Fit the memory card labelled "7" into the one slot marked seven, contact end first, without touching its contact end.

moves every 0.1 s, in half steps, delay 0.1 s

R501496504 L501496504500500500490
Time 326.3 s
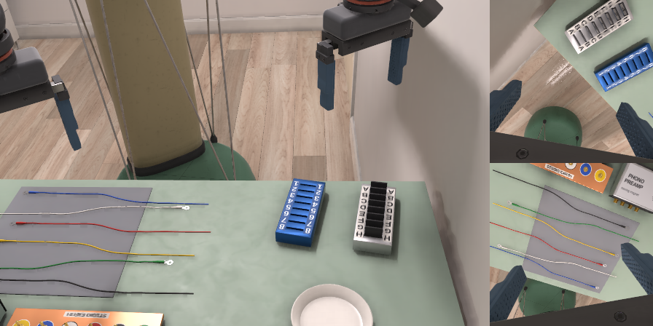C538 R426591376500600500412500453110e315536440 L534596411500600500412500453110e554588527

L490502493496494507500e491496489
L471512477491486518475e489498489
L460520466486482527500e488502492
L457522461481484530485e492504498
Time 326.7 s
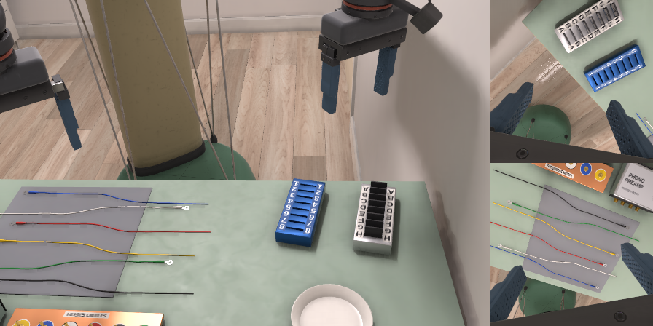C538 R426591376500600500412500453110e315536440 L529599405487599493417486446075e554588527

L464524459474490526500e490514506
R501496502 L473530457467500520483e487522511
L483532458472514511500e483516501
L492532460481526501484
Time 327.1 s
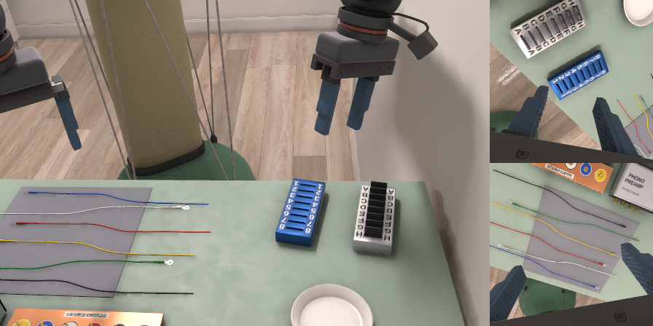C538 R426591376500600500412500453110e315536440 L523606396475594476418467453043e552592529

L499530465491532493500
L506528471499536489500
L511526474502538486500
L515526477504538485500
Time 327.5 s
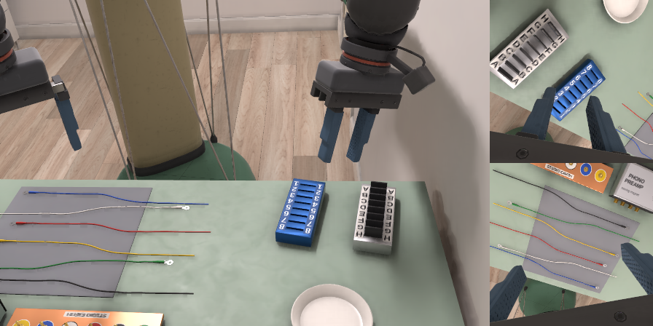C538 R426591376500600500412500453110e316536440 L524612390477595481408472473037e551587524

L518522480507536483500
L521520483507534481500
L525518484507534481500
L528516487507534481500
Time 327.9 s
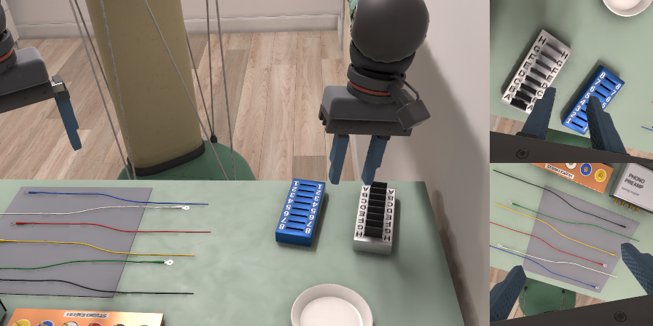C538 R426591376500600500412500453110e315536440 L529618385487599492401486500037e550579516

L528514489507534481500
L527514491507534483500
L525510492504532485500
L522510496504526487500
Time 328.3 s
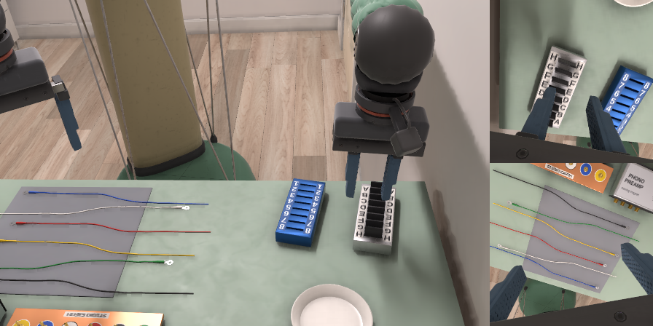C538 R426591376500600500412500453110e315536440 L534621383496600498402496520037e549572511

L515504498503518490500
L508500500
hold
hold
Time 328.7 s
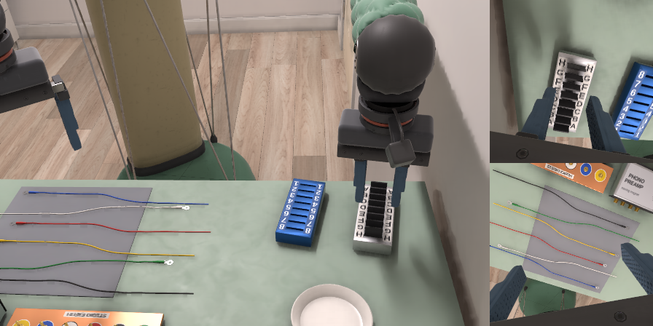C538 R426591376500600500412500453110e315536440 L536622382500600500404500528037e548570510

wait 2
L499496504
L498494506
L500494506
hold
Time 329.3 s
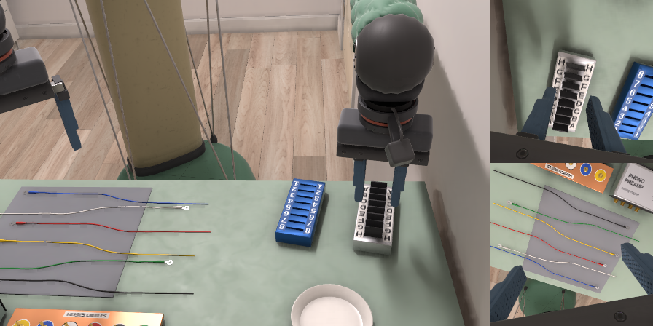C538 R426591376500600500412500453110e315536440 L536621383500600500404500528037e548570510

hold
hold
L499504502
L499514502
L501522502
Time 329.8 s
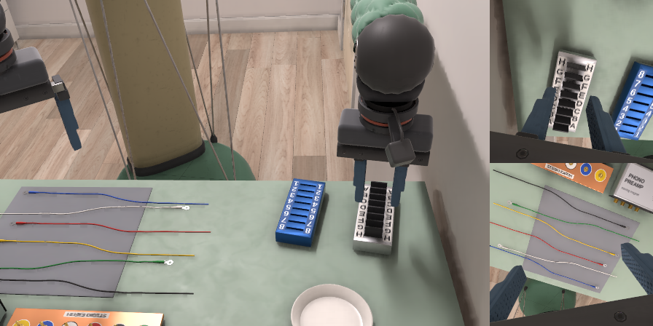C538 R426591376500600500412500453110e315536440 L536624382500600500404500528037e548571510

L501522502
L501522502
L499520502
L499518502
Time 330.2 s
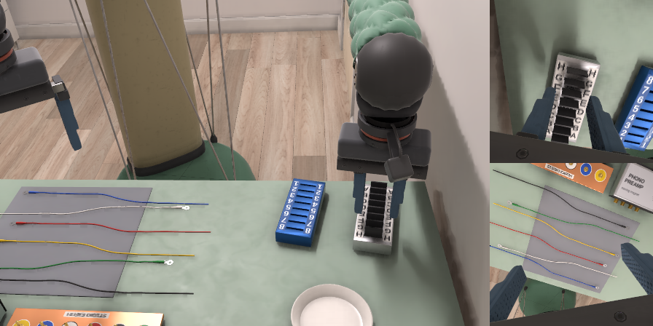C538 R426591376500600500412500453110e315536440 L536628382500600500404500528037e546572510

L499514504
L501508504
hold
hold
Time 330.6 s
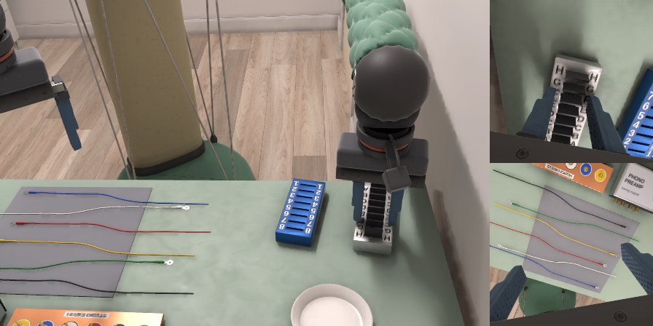C538 R426591376500600500412500453110e315536440 L536631382500600500404500528037e546573510

L499496502500500500463
hold
hold
hold
hold
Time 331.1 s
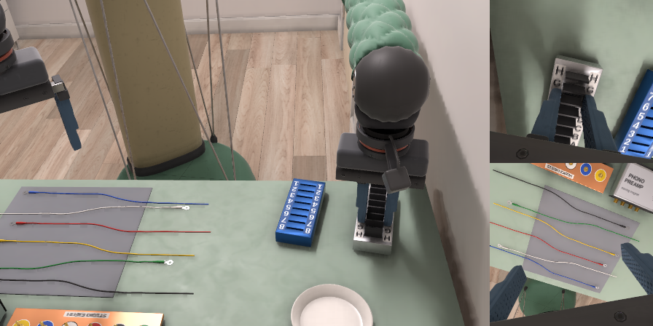C538 R426591376500600500412500453110e315536440 L536631382500600500404500528023e545573510

L501496504
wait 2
L501486502
L501474502
L501464502
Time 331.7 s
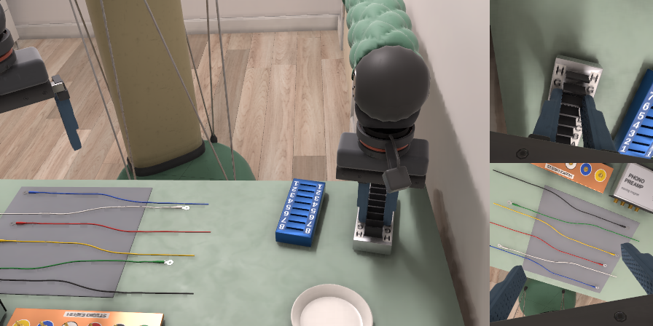C538 R426591376500600500412500453110e315536440 L536629382500600500404500528023e546572510

L499462504
L493454504
L480450505e489474480
L459462507
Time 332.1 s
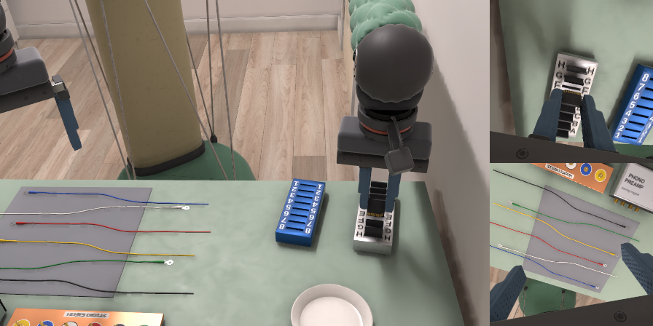C538 R426591376500600500412500453110e315536440 L535621382500600500404500528023e548570510

L435478509500502500500
L414494511
L403500512
L414512511499502502500
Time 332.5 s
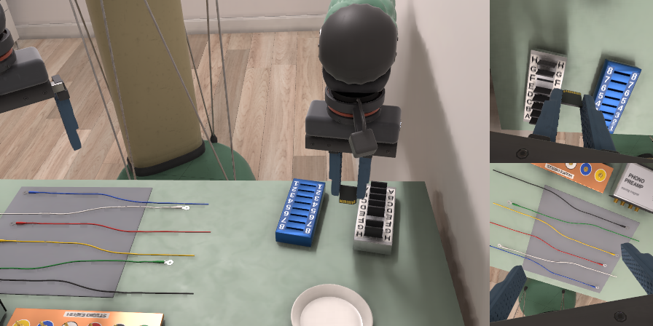C538 R426591376500600500412500453110e315536440 L521618383500600500404500529023e543573509

L435522511
L460526508
L482524505500500500500
L497514503
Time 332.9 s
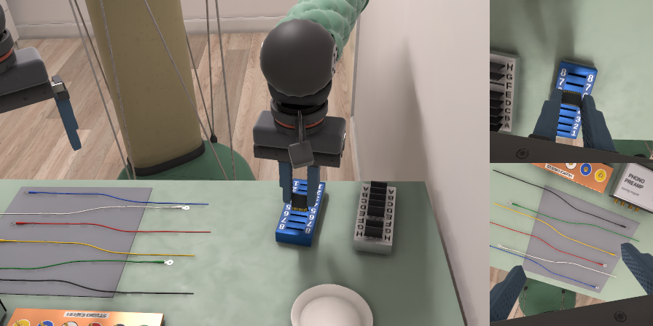C538 R426591376500600500412500453110e316536440 L509624385500600500404500529023e539576509

hold
hold
hold
hold
L499500502
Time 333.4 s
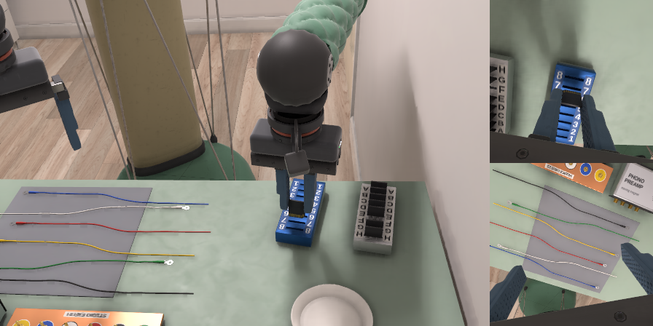C538 R425591376500600500412500453110e315536440 L509625385500600500404500529023e539577509

L500506500
L499506502
L499504502
L499504504
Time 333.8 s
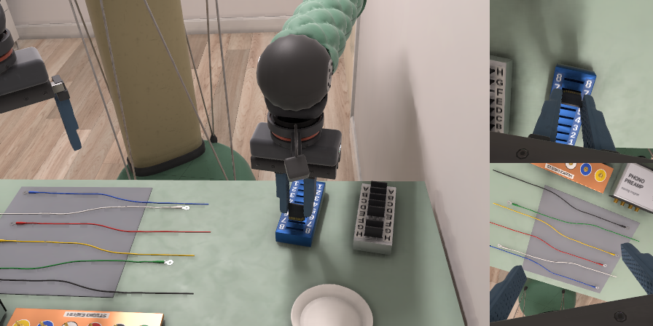C538 R426591376500600500412500453110e316536440 L508627384500600500404500529023e538577509

L501504504
L501504504
L501504502
hold
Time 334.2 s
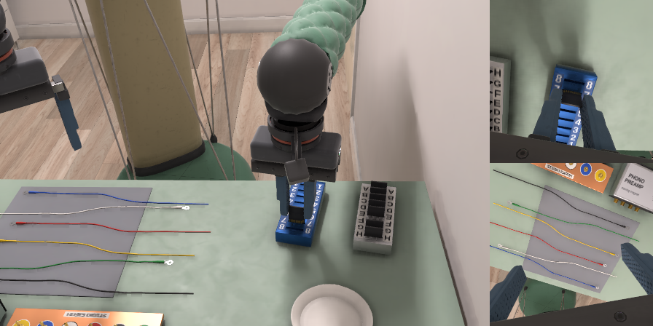C538 R426591376500600500412500453110e316536440 L509628385500600500404500529023e538578509

hold
hold
L499502502
L499506502
L499508504
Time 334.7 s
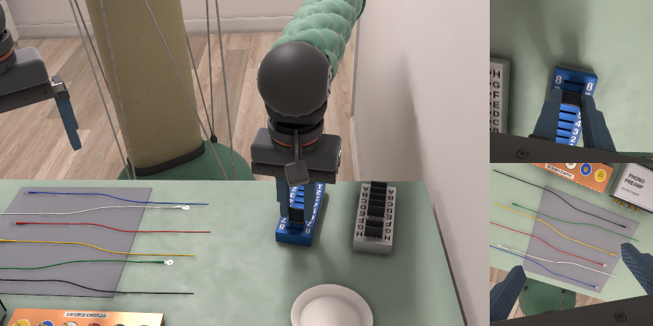C538 R426591376500600500412500453110e316536440 L509629384500600500404500529023e537578509

L501506504
L501504502
L501502502
hold
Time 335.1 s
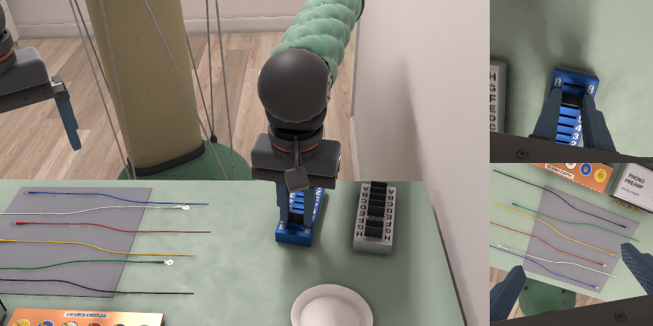C538 R426591376500600500412500453110e316536440 L509631384500600500404500529023e537578509

hold
L501498504500500500521
hold
hold
L499498502
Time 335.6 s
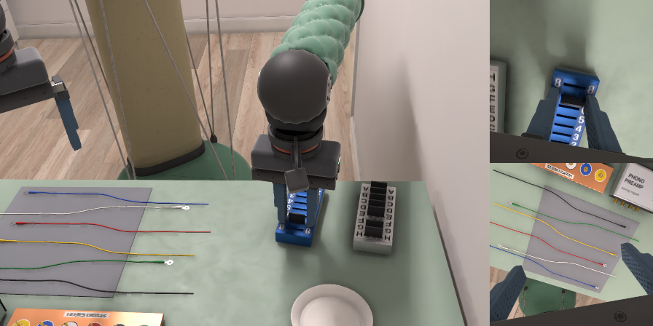C538 R426591376500600500412500453110e316536440 L509631385500600500404500529044e537579509

L499496502
hold
L501492504
L501484504
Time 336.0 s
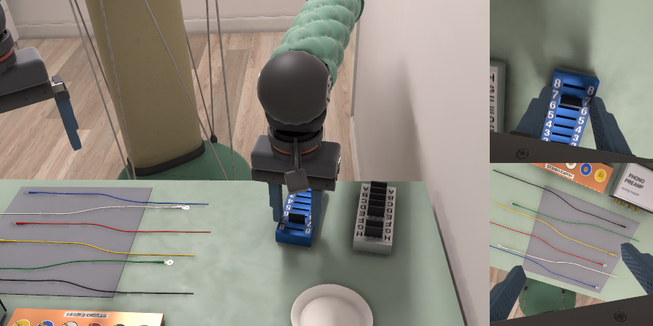C538 R426591376500600500412500453110e316536440 L509631385500600500404500529044e537579509

L501470502
L499456502
L498440499500500500526
L494426498e495460474
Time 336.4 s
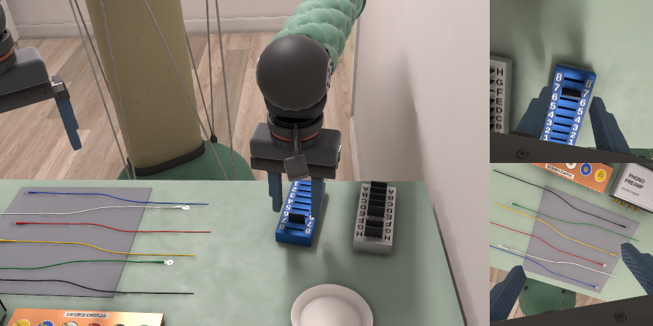C538 R426591376500600500412500453110e316536440 L508624384500600500404500529050e538576508

L490414493500500500540
L483410487500500500540
L478416483
L474428480
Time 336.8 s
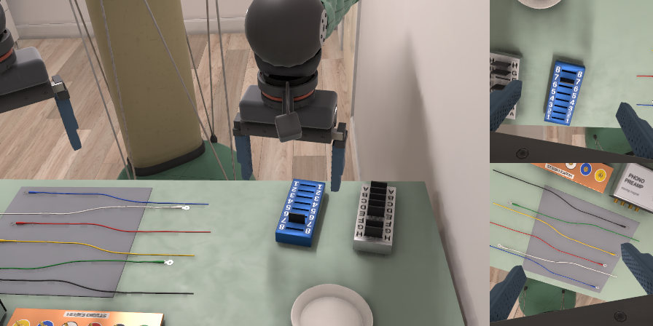C538 R426591376500600500412500453110e316536440 L505607381500600500404500529110e538568504

L480446484
L484462489
L491478495
hold
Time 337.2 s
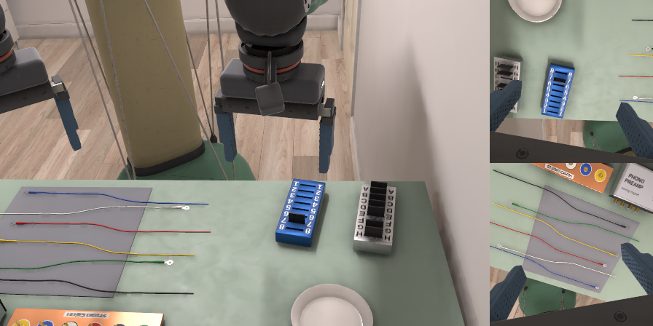C538 R426591376500600500412500453110e316536440 L502599378500600500404500529110e535564500

hold
hold
hold
hold
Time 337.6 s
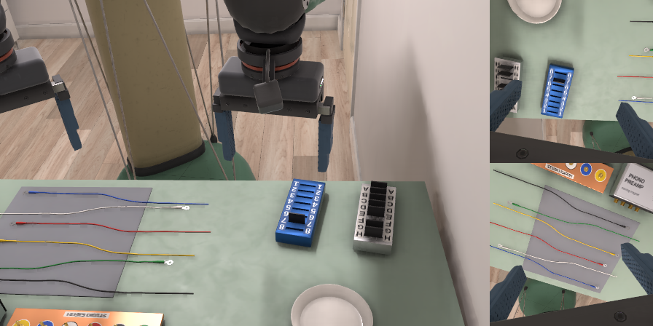C538 R426591376500600500412500453110e316536440 L502599378500600500404500529110e535564500

hold
hold
hold
hold
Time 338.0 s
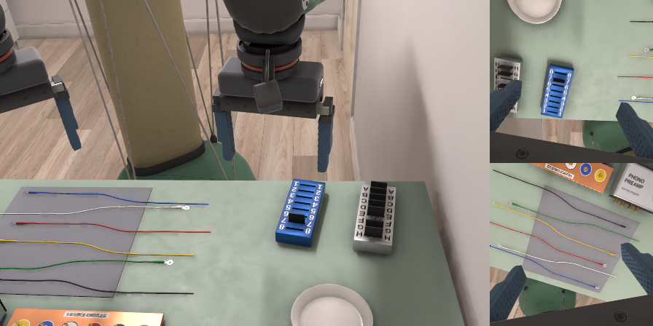C538 R426591376500600500412500453110e316536440 L502599378500600500404500529110e535564500

done
